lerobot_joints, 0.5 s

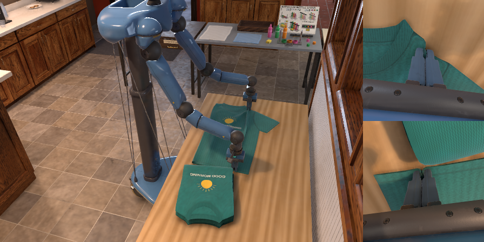R joints 12 25 57 0 -81 -102, 563 -317 815, 1 0 -100, -100 0 -1, 5. L joints 12 25 56 0 -81 -102, 564 316 814, 0 0 -100, 100 0 0, 5. Torso joints 773. Base. Camera 694 -1557 2034, -27 77 -58, 95 30 -4
{"right_j1.pos": 11.9, "right_j2.pos": 24.5, "right_j3.pos": 56.8, "right_j4.pos": 0.1, "right_j5.pos": -80.9, "right_j6.pos": -102.1, "right_grip.pos": 6, "left_j1.pos": 11.8, "left_j2.pos": 24.8, "left_j3.pos": 56.2, "left_j4.pos": 0.0, "left_j5.pos": -80.8, "left_j6.pos": -101.7, "left_grip.pos": 6, "t1.pos": 773.0, "forward.pos": 0.0, "left.pos": 0.0, "turn_left.pos": 0.0}

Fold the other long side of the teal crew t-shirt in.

{"right_j1.pos": 12.0, "right_j2.pos": 23.7, "right_j3.pos": 57.5, "right_j4.pos": 0.1, "right_j5.pos": -81.3, "right_j6.pos": -102.3, "right_grip.pos": 6, "left_j1.pos": 11.9, "left_j2.pos": 24.1, "left_j3.pos": 57.0, "left_j4.pos": 0.1, "left_j5.pos": -81.2, "left_j6.pos": -101.9, "left_grip.pos": 6, "t1.pos": 772.6, "forward.pos": 0.0, "left.pos": 0.0, "turn_left.pos": 0.0}
